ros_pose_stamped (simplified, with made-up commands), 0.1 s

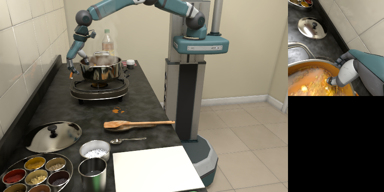R 359 -627 1003, -14 30 -94, 39 -86 -33, 39, tips 15 19 125, 21 73 126, 4 74 126. Base. Camera 1446 -395 1343, -91 6 -41, 7 100 0
pose: {position: {x: 0.3595, y: -0.6272, z: 1.0028}, orientation: {x: -0.963, y: -0.210, z: 0.037, w: 0.164}}
gripper: {position: 0.0390}
thumb: {thumb_x: 0.0153, thumb_y: 0.0194, thumb_z: 0.1248}
index: {index_x: 0.0212, index_y: 0.0730, index_z: 0.1257}
middle: {middle_x: 0.0038, middle_y: 0.0738, middle_z: 0.1256}
base: {forward: 0.0000, left: 0.0000, turn_left: 0.000}

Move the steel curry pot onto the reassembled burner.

pose: {position: {x: 0.3594, y: -0.6273, z: 0.9938}, orientation: {x: -0.963, y: -0.210, z: 0.036, w: 0.163}}
gripper: {position: 0.0288}
thumb: {thumb_x: 0.0153, thumb_y: 0.0236, thumb_z: 0.1233}
index: {index_x: 0.0212, index_y: 0.0686, index_z: 0.1248}
middle: {middle_x: 0.0038, middle_y: 0.0715, middle_z: 0.1251}
base: {forward: 0.0001, left: 0.0000, turn_left: 0.000}
